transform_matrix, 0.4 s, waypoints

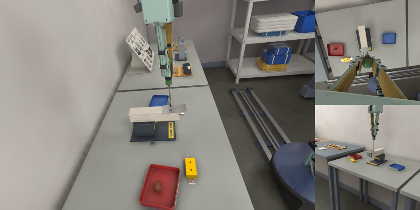R 908 115 306, 0 0 -100, -29 -96 0, 30. Camera 882 706 570, 11 -80 -58, -99 -6 -11
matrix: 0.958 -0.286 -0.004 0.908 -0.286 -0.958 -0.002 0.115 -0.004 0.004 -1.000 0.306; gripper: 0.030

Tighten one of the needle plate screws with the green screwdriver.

matrix: 0.575 -0.818 -0.001 0.907 -0.818 -0.575 -0.003 0.115 0.002 0.002 -1.000 0.302; gripper: 0.022
